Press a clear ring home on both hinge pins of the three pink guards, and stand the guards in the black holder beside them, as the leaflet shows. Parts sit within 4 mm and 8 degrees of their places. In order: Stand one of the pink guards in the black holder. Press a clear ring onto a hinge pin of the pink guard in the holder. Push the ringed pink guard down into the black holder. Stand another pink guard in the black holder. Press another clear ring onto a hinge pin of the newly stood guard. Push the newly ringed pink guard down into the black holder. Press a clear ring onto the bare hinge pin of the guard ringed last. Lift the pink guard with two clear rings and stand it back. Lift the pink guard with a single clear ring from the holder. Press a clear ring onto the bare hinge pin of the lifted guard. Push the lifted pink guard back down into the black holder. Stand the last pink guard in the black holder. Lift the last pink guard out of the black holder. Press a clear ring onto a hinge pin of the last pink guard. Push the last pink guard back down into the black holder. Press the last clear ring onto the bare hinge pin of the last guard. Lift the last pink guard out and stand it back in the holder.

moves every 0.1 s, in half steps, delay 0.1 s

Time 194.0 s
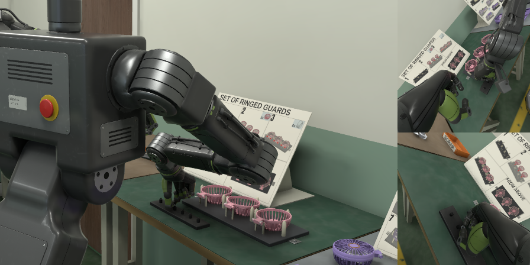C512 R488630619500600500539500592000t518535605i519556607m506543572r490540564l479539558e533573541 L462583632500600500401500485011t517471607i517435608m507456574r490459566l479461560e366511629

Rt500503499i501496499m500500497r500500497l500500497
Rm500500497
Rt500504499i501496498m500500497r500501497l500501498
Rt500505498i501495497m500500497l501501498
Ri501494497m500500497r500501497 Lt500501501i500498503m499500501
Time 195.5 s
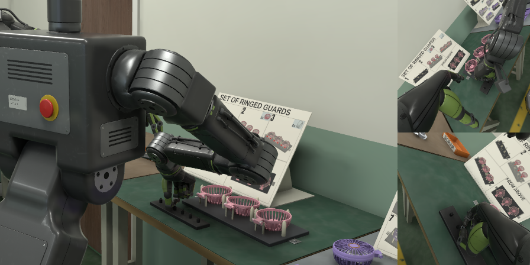C512 R488630619500600500539500592000t518535606i519556608m507545563r490543556l479541551e533573541 L462583632500600500401500485096t516511623i524395625m507394626r490459566l479461560e366511629

R501484497
R501470497
R503458496501500502500
R513450491500504509500 L516500491
R531442481498512517500 L540506485
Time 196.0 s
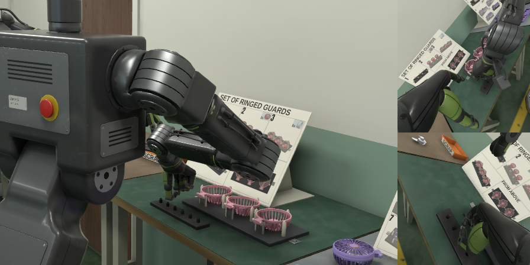C512 R488623619499600500539500592000t517535606i519556608m507545563r490543556l479541551e535571542 L463583632500600500401500485096t516512623i523398626m507394626r490459566l479461560e366511629

R555440471495522532500e551478456 L563512477
R575446457493532547500e562480430 L579514473
R586450449493538554500e563482411 L587514471
R589452445492540557500e557482403 L590516469500500500500
R589454445491540559500 L590516469
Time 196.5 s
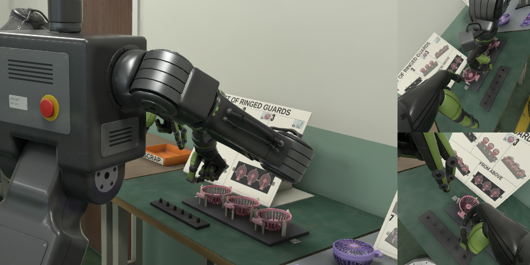C512 R505609609462593500558523578000t517535606i519555608m507545563r490543556l479541551e549567526 L482587626499600500401499485096t516512623i523398626m507394626r490459566l479461560e385510634

R587456446491538559500 L590516469e602512499
R586456444490538558500 L591516471502498499500
R586456444492540557500 L591516471
R584456445492540557500 L590518472500500500500
R581456445491538559500 L590516472e595520474
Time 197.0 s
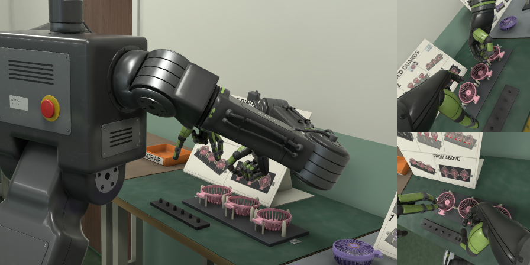C512 R527596595422561517559561552000t517535606i519555608m507545563r490543556l479541551e558561499 L507592618499600500401499484096t516512623i523398626m507394626r490459566l479461560e412514634

R578456447492538557500 L590516472502500499500e596520467
R571460450492536552500 L588516473e591528462
R559466457494530544500 L581520477500498500500e578530460
R544472467497522536500 L566524480499494503500
R525480480496514522500 L545528487499492507500
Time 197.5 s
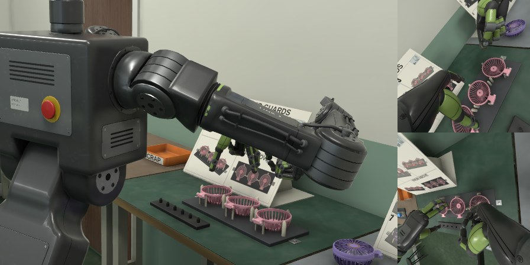C512 R546586584412525540539586532000t517535606i519555608m507545563r490543556l479541551e560554481 L530597611497600499401497484096t516512623i523398626m507394626r490459566l479461560e436521624

R509490491499506510500e499498498 L522532495499490510500e536546474
Re500496500 L506526499498492508500e517542486
L498512501499496503500
hold
hold
